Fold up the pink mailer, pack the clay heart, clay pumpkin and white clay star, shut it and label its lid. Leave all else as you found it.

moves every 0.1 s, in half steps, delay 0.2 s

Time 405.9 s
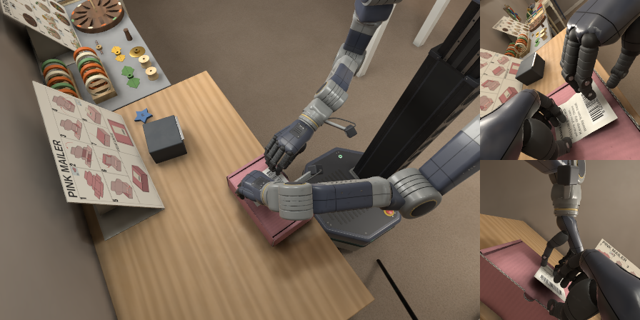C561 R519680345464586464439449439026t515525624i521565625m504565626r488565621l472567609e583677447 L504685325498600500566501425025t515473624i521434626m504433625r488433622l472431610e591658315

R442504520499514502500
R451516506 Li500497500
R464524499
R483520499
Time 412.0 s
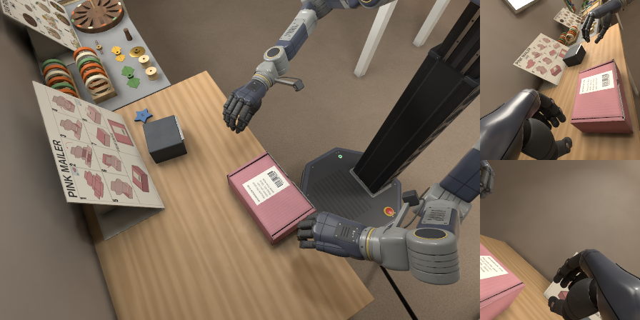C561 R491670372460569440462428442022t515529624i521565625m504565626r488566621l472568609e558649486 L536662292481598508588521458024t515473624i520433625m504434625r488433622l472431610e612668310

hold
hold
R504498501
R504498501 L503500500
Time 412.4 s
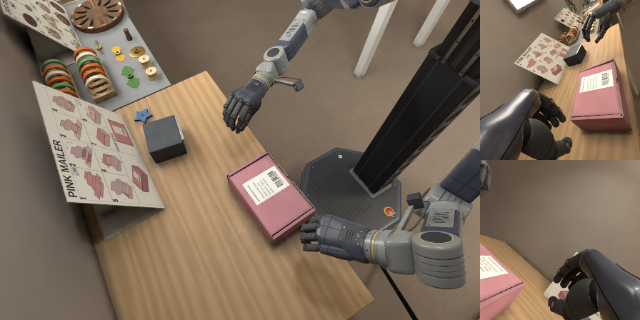C561 R491670372460569440462428442022t515529624i521565625m504565626r488566621l472568609e558649486 L538662291481598509589521458024t515473624i520433625m504434625r488433622l472431610e612668309

R504498501 L504500498
hold
hold
hold
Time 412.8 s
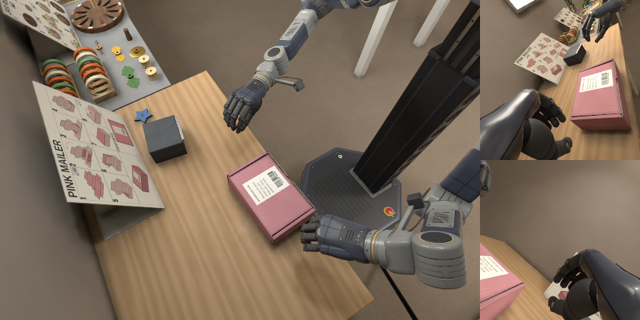C561 R491670372460569440462428442022t515529624i521565625m504565626r488566621l472568609e558649486 L538662291481598509588521458024t515473624i520433625m504434625r488433622l472431610e612668309

hold
hold
hold
hold
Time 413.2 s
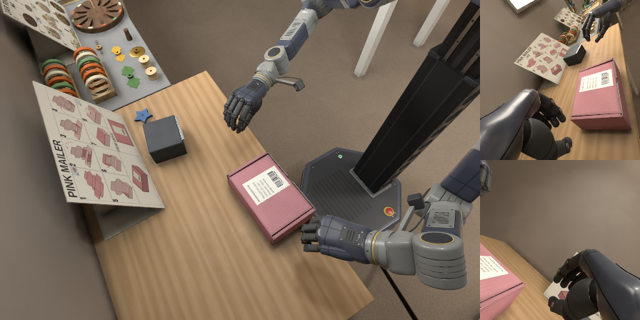C561 R492670372460569440462428442022t515529624i521565625m504565626r488566621l472568609e558649486 L538662291481598509589521458024t515473624i520433625m504434625r488433622l472431610e612668309

hold
hold
hold
hold
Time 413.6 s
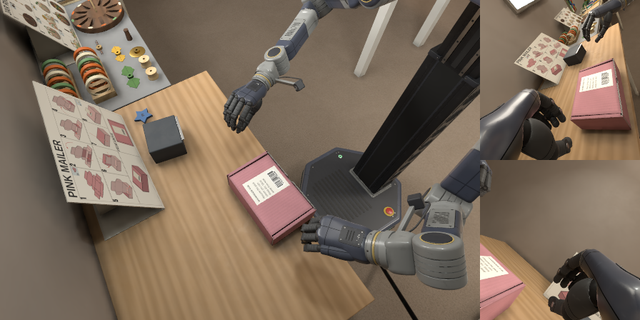C561 R492670372460569440462428442022t515529624i521565625m504565626r488566621l472568609e558649486 L538662291481598509589521458024t515473624i520433625m504434625r488433622l472431610e612668309

done
